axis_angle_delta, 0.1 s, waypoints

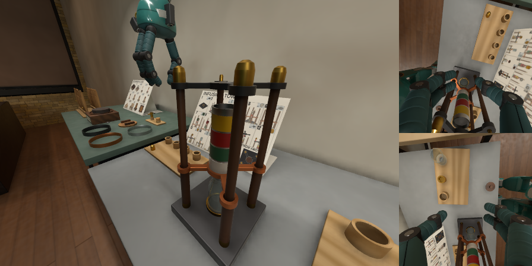R 399 -99 1065, 1 -1 -100, -100 4 -1, 68, tips 0 -43 145, 12 42 147, -12 42 146. L 371 369 1071, -2 0 -100, 99 17 -2, 34, tips 0 26 145, 12 -25 146, -12 -25 147. Base. Head 43 23. Camera 176 63 1076, 67 63 -39, 68 -73 0

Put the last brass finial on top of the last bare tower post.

right position: 0.0 0.1 0.1; rotation: -0.90 0.44 -0.03 0.5; gripper: 6.8; thumb: 0.0 -0.1 0.0; index: 0.0 0.0 0.0; middle: 0.0 0.0 0.0
left position: 1.6 4.2 -4.0; rotation: 0.06 -0.07 1.00 8.4; gripper: 3.4; thumb: 0.0 -0.1 0.0; index: 0.0 0.0 0.0; middle: 0.0 0.0 0.0
base: 0.0 0.0 0.0
